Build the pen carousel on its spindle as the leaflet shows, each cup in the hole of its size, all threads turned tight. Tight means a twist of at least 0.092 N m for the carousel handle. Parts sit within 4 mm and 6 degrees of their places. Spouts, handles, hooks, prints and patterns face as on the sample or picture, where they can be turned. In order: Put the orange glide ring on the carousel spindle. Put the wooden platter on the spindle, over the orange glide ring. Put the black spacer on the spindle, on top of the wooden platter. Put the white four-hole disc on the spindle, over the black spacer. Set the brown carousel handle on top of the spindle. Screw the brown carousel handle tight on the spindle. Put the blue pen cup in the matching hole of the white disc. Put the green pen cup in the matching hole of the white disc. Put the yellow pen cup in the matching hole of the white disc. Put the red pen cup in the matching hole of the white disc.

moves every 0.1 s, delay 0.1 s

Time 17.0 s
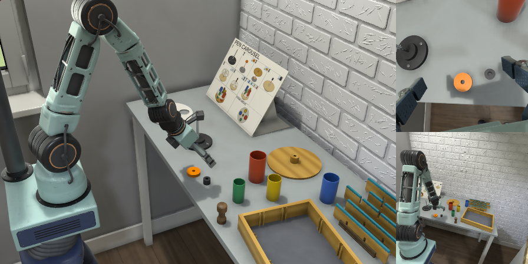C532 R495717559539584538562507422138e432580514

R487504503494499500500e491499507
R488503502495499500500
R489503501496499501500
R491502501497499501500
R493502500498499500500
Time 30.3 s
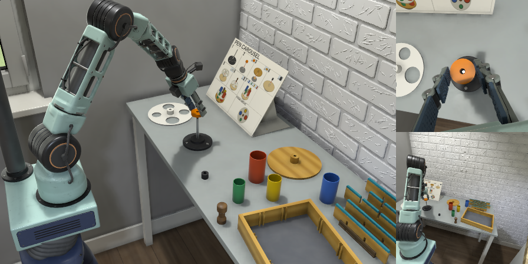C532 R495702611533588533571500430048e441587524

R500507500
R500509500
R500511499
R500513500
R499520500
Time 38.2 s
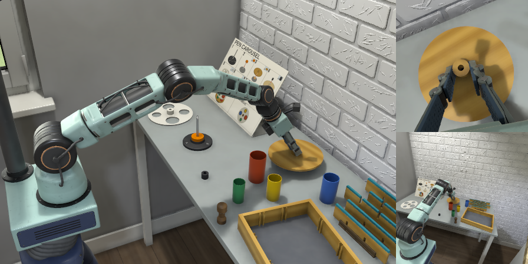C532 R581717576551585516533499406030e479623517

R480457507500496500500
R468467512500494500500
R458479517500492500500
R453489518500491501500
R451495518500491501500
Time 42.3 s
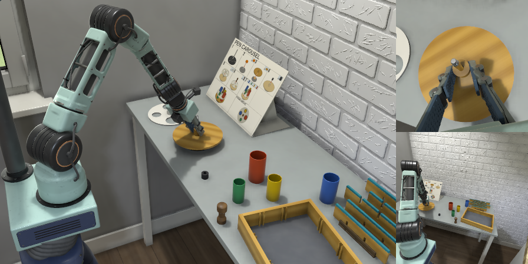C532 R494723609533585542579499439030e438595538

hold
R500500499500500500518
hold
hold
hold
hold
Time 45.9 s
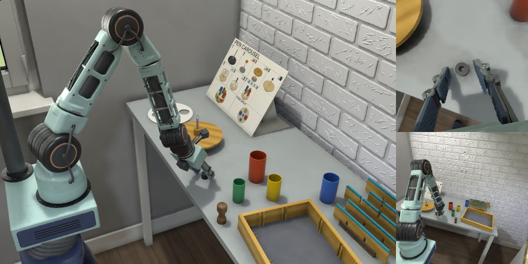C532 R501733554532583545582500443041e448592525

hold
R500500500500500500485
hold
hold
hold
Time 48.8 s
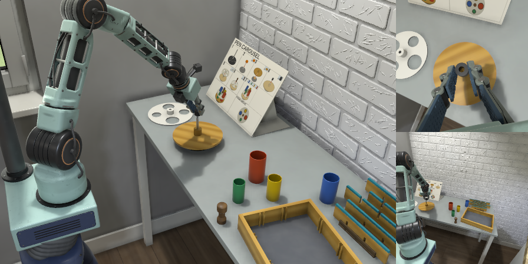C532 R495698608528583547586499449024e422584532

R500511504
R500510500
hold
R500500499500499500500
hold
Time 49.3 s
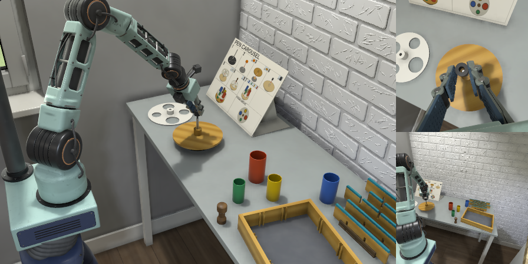C532 R495701610529583548586499449024e424585533

R500500500
hold
R499502500
R500505500
R500508500
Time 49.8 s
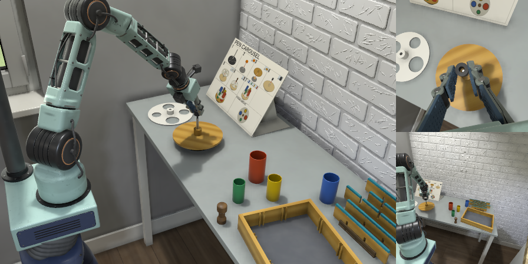C532 R495702609528583548586499450024e425586533

R500509500
R500512500
R501515500
R500521500
R500526500
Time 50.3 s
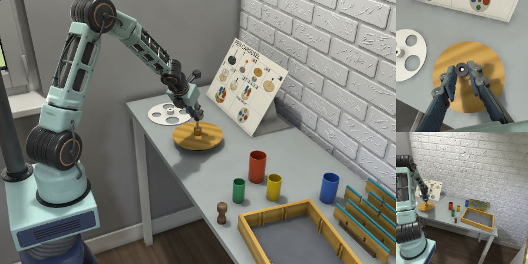C532 R495708609528583548586499450024e431588534

R500522500
R500515500
R500507500
hold
hold
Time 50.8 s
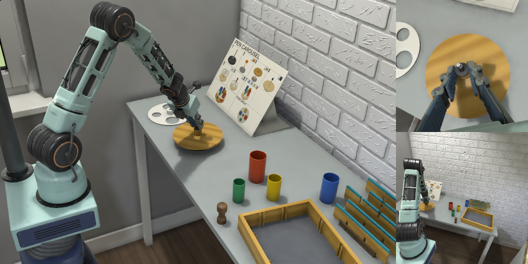C532 R495717609528583548586499450024e441591532

R500501500500500500518
hold
R500500500
hold
hold
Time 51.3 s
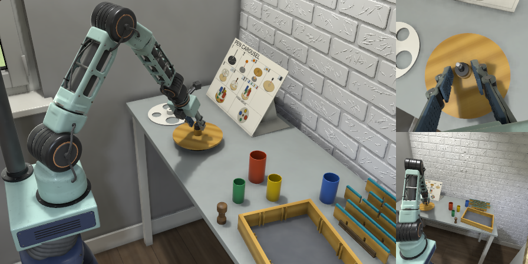C532 R495717609528583548586499450042e441591531

hold
R499493498
R497483496
R495471494
R494464493
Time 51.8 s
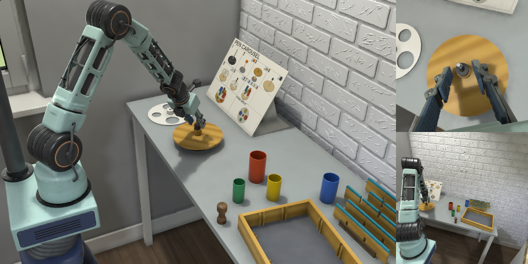C532 R494712608528583548587499450042e432587532

R491465498
R487474507
R484490522499500500500
R481503534499500500504
R478512542499500500500
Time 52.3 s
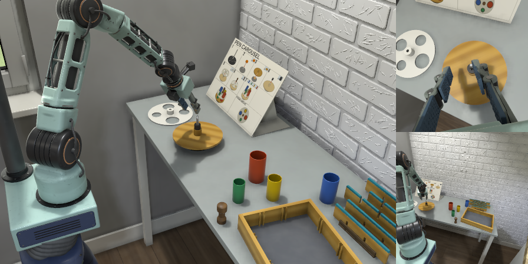C532 R487699613528583548586500450042e418585536

R477515544499500500506
R477516544
R477516545500500500500
R477516544
R477516545500500500505
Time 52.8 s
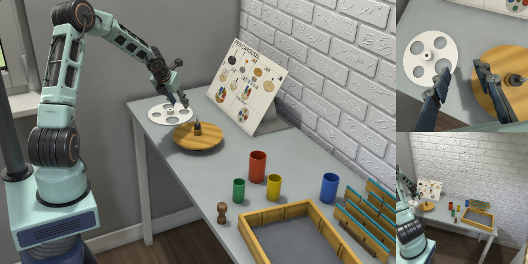C532 R475707637528584546586499450049e407598554

R477516544
R478516543500499501500
R482515536
R488515528
R494515517
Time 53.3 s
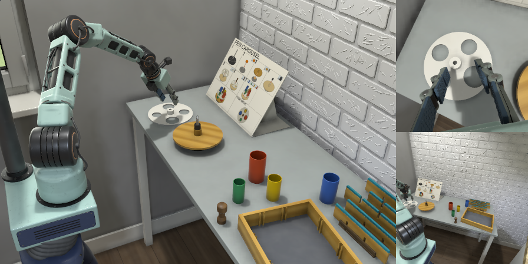C532 R465715659527585545587499450054e399615567

R499515509
R501509503
hold
hold
hold
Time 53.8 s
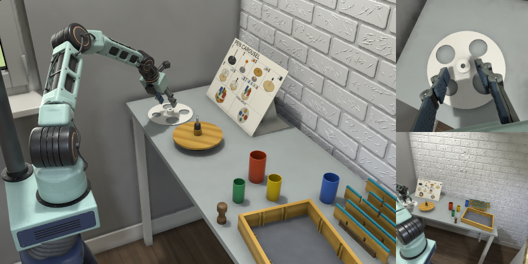C532 R464720663527585546587499450054e400619569

hold
hold
R501506502
R502513503
R503519505
R503521506
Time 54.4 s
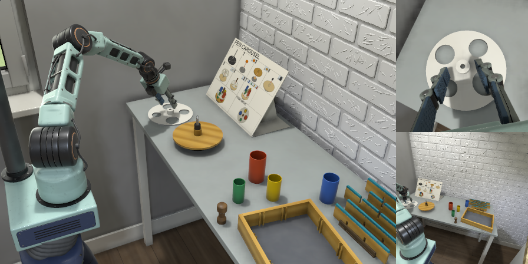C532 R465724664527585546587499450054e401622570

R503518505
R502512503500500500486
R501506502
hold
hold
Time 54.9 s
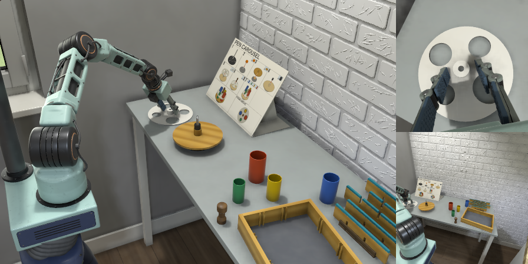C532 R466731666527585546587499451054e403627572

hold
R500500500
R500500500500500500477
hold
hold
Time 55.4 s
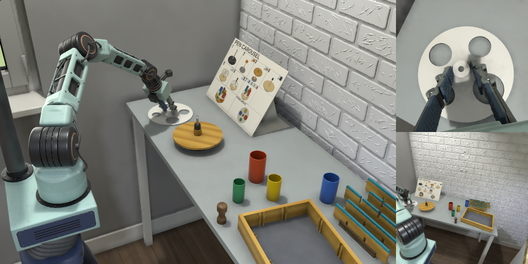C532 R466731666527585546587499451030e403627572

R500500500
hold
R500500500500500500492
hold
hold
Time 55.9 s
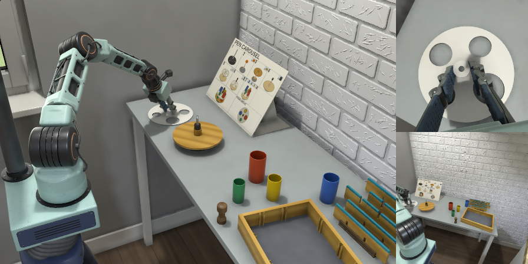C532 R466731666527585546587499451030e403627572

R500493500
R500484500
R500470499
R501460497
R506457489500499500500
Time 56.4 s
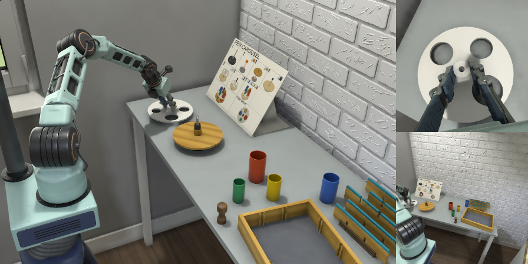C532 R465722666527585546587499451030e401621570

R512458479500497500500
R518467469500496500500
R521475463499495500500
R522479459499495500500
R522479458500495500500
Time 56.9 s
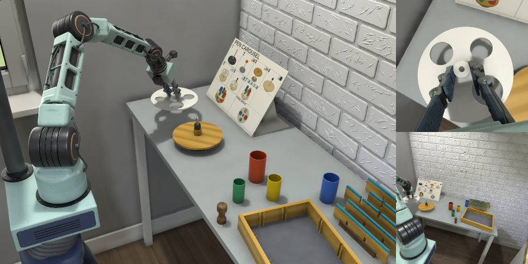C532 R474704651524585548590499457030e408602556

R523480458500495500500
R523480459499495501500
R523480459499495501500
R522480460500495500500
R522481460500495500500
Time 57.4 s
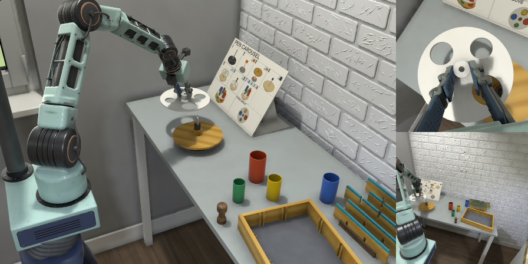C532 R486693628519585550594500465030e418588539

R521482461500495500500
R519490466499496500500
R514501475499497500500
R508517487
R503528493500499500500
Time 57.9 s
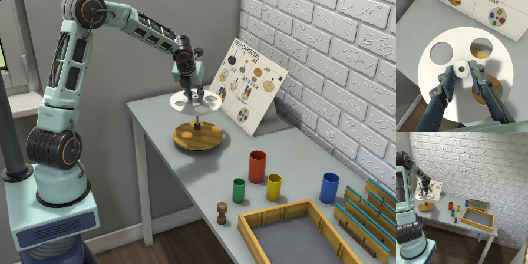C532 R495689610515585551596500473030e425584531

R501528497
R501519499
R500510500
hold
hold
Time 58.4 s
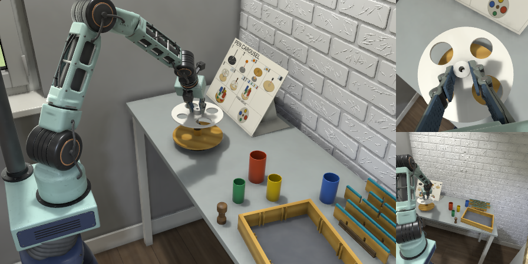C532 R495700609514585551596500473030e429587533

hold
hold
R500500500500499500500
hold
R500500500500499499500
R500500500500498499500
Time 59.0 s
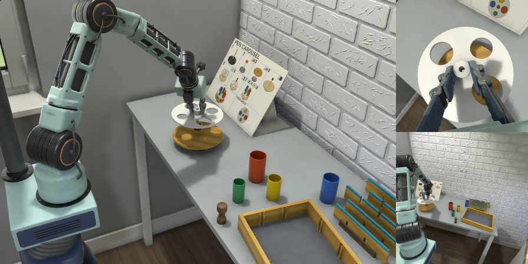C532 R495700609514585551597499475030e429587533

hold
R500500500500499500500
R500500500500499500500
R500500500500498499500
hold
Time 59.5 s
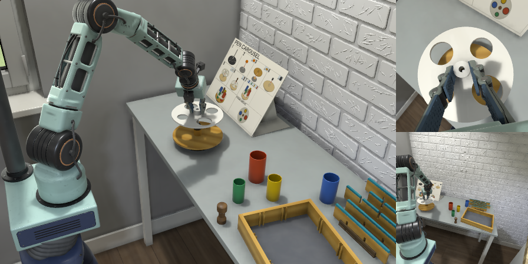C532 R495700610513585551597498478030e429587533

R500502499
R500503499500499500500
R500507500
R500510500
R500514500
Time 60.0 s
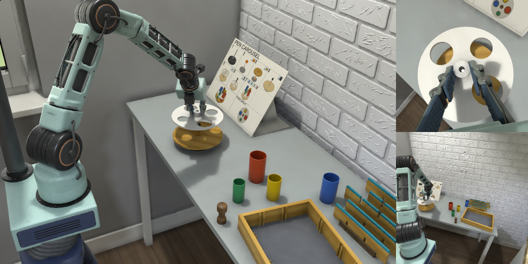C532 R495703609513585551598498479030e431588534

R500517500
R500516500
R500512500
R499506499
hold
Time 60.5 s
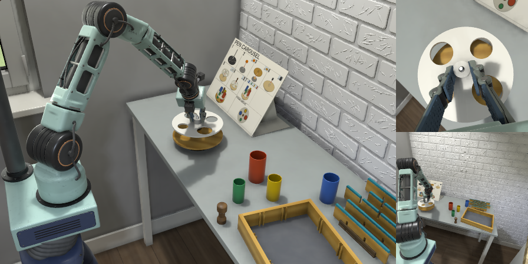C532 R495710609513585551598498479030e435591536

hold
R500500500
R500500500500500500518
hold
hold
hold
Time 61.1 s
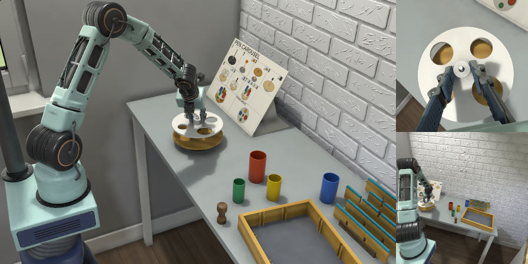C532 R495710609513585551598498479045e435591536

hold
hold
R499493498
R499485494
R499479487499496500500
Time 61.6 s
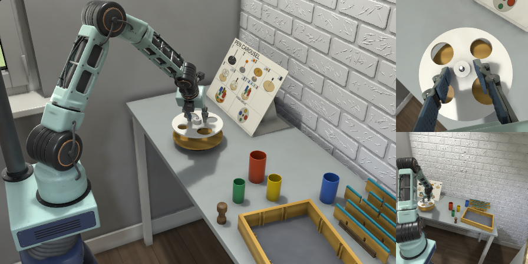C532 R495707608513585551598498479048e433589534

R499479481498491499500
R503488472496482498500
R506497464495472498500e513500491
R509502458494467497500
R508504455493464497500
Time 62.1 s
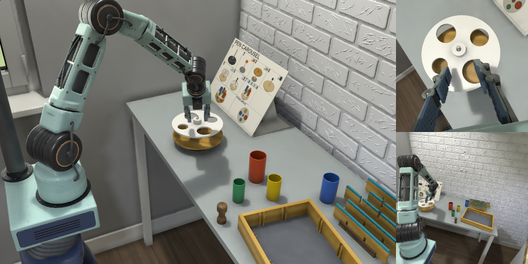C532 R497702592497588547598494518048e436587528

R508504454493463497500
R509505454493464497503
R508505455493464496500
R508504454494464495500
R509504454495464495500
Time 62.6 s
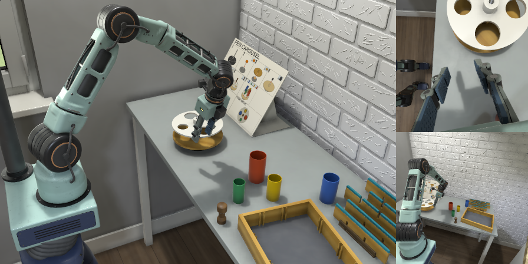C532 R501704567478594526563494577051e446591524

R509504454495464494500
R509504455496464494500
R509503455498463494500
R510504454499463493500
R510504454500464493500
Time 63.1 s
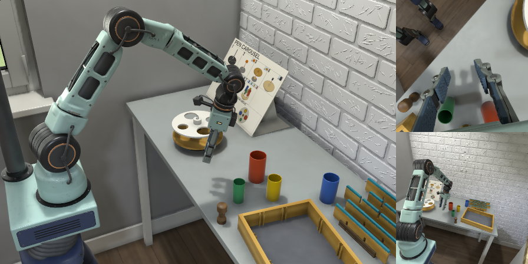C532 R506706541479598505499494600051e449590518

R509503455501464493500
R510503455501464493503
R510504454502463493500
R510504455502463493500
R509503456502465493500
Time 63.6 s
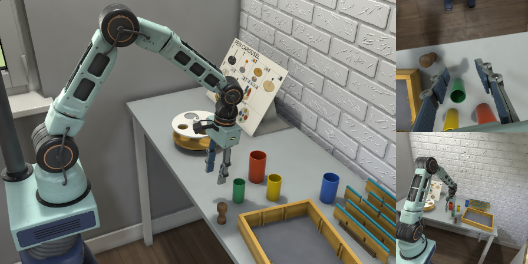C532 R511708517491600498436495576054e448585507

R508503459502467493500
R507505467502473495500
R505508477501481497500
R503512488500490498500
R500513496500496499500
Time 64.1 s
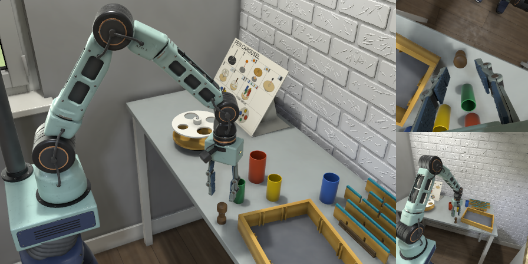C532 R514712501500600499409500542054e448584498

R500509500
hold
hold
hold
hold
R500504500
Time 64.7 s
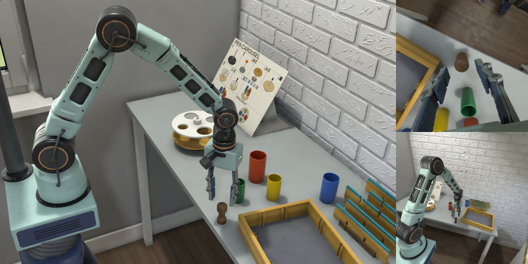C532 R513714501500600499409500541054e449584498

R499509500
R499515500
R500518499
R500516499
R500510500e505505504
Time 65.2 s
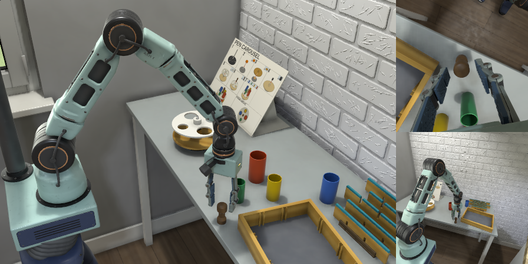C532 R513721501500600499409500541054e454587499

Re502503504
R500501501
hold
R500500499500501500485
hold
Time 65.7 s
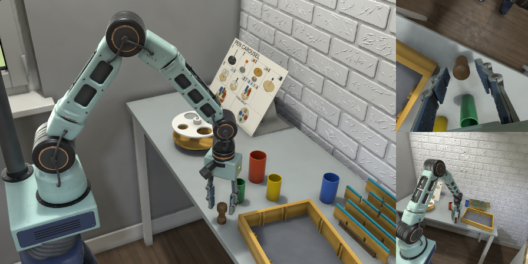C532 R513723501500600499409500542052e454588500

R500501500
hold
hold
R500500500500500500485
hold
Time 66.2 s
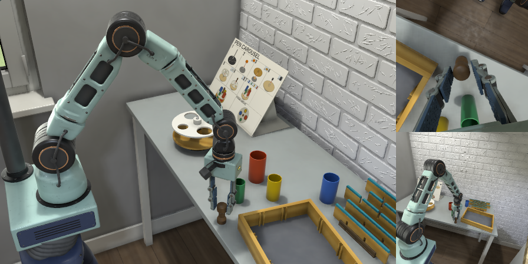C532 R513723501500600499409500542033e454588500

hold
hold
hold
R500500500500500500492
hold
hold
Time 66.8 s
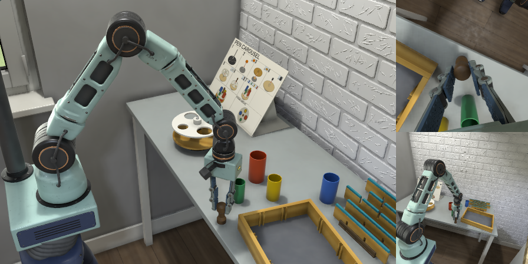C532 R513723501500600499409500542030e454588500

R500492500
R499483501500499500500
R498479508500493500500
R496480518500486500500
R495484531500476500500
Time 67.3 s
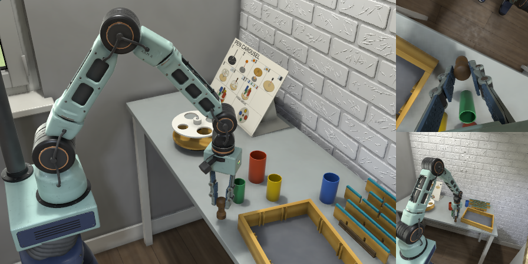C532 R513716503500600499407500536030e449585499

R493486541500467500500
R492488545500463501500
R492488547500461501500
R493488548500461500500
R492488547501462500500
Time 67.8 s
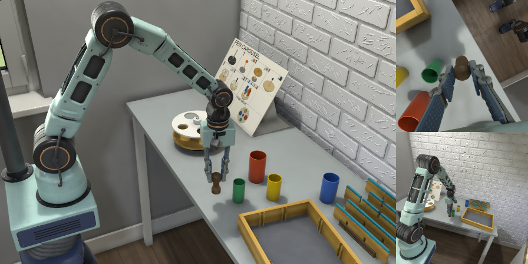C532 R509709526499600499404499472030e446583503

R492488548501462500500
R492488547500462500500
R492488547500462500500
R492488547501461500500
R492488546501462501500
